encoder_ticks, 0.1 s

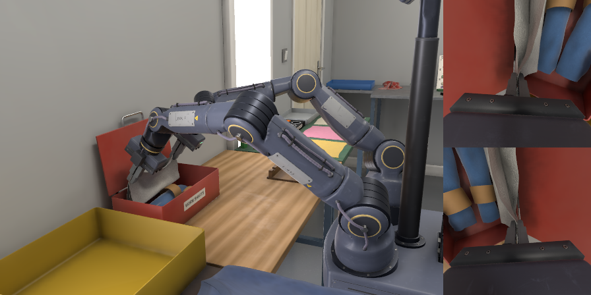R joints -26 56 2 52 -43 53 -49, 709 11 151, 59 -1 -81, 81 1 59, 3. L joints 11 42 27 67 -53 48 -65, 707 232 145, 59 0 -81, -81 0 -59, 3. Torso joints 422. Camera -61 1112 560, 45 -85 -28, -89 -46 -4
1751,2683,2071,2638,1558,2651,1489,3,2174,2523,2358,2807,1445,2593,1313,3,422

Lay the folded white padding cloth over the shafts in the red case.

1753,2683,2070,2652,1558,2643,1496,0,2178,2525,2354,2819,1444,2585,1317,0,422
